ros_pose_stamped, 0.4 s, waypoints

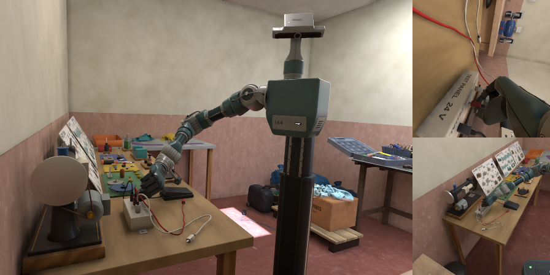R 570 -293 895, 81 -25 -52, 32 95 4, 1, tips 15 35 124, 17 57 126, 7 45 63, -10 43 57, -22 41 51. Base. Camera 1064 392 1203, -77 -63 -12, -64 77 4
pose: {position: {x: 0.5702, y: -0.2931, z: 0.8950}, orientation: {x: 0.152, y: 0.859, z: -0.061, w: 0.484}}
gripper: {position: 0.0013}
thumb: {thumb_x: 0.0151, thumb_y: 0.0345, thumb_z: 0.1237}
index: {index_x: 0.0173, index_y: 0.0570, index_z: 0.1258}
middle: {middle_x: 0.0068, middle_y: 0.0448, middle_z: 0.0635}
ring: {ring_x: -0.0098, ring_y: 0.0425, ring_z: 0.0567}
little: {little_x: -0.0219, little_y: 0.0415, little_z: 0.0513}
base: {forward: 0.0000, left: 0.0000, turn_left: 0.000}

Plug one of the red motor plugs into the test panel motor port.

pose: {position: {x: 0.5679, y: -0.2963, z: 0.8853}, orientation: {x: 0.183, y: 0.854, z: -0.044, w: 0.485}}
gripper: {position: 0.0000}
thumb: {thumb_x: 0.0193, thumb_y: 0.0606, thumb_z: 0.1129}
index: {index_x: 0.0213, index_y: 0.0290, index_z: 0.1118}
middle: {middle_x: 0.0068, middle_y: 0.0448, middle_z: 0.0633}
ring: {ring_x: -0.0099, ring_y: 0.0427, ring_z: 0.0565}
little: {little_x: -0.0216, little_y: 0.0415, little_z: 0.0512}
